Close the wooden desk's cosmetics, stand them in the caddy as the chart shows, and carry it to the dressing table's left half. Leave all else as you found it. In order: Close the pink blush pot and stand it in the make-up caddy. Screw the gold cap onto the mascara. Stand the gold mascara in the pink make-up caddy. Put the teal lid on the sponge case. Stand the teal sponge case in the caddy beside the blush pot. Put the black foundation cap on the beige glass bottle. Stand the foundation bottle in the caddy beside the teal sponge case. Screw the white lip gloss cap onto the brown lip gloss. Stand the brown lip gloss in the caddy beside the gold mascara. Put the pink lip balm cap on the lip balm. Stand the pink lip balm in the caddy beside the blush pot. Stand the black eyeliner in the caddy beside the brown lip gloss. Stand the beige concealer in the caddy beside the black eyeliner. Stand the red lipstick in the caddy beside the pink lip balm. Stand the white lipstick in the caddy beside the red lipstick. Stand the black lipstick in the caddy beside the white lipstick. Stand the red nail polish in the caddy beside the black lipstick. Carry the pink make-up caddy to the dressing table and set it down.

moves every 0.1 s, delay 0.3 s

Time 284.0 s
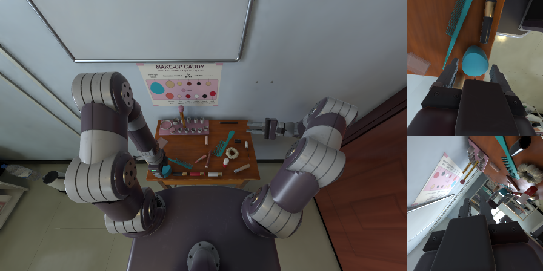C557 R554651364406525524504577437023e587578320 L448678318500600501494501400075e448551311 E500557

hold
hold
hold
L500500499
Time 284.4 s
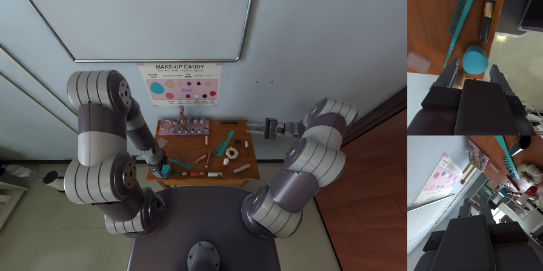C557 R554651364406525524504577437023e587578320 L448677318500600500494500400052e448550310 E500557

L500503500
L500505500
L500507500
L499508499
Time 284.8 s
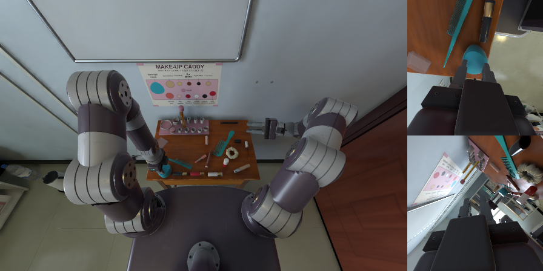C557 R554651364406525524504577437023e587578321 L448678318500600500494500400036e449551310 E500557

L499511499
L499513499
L499513499
L499511499
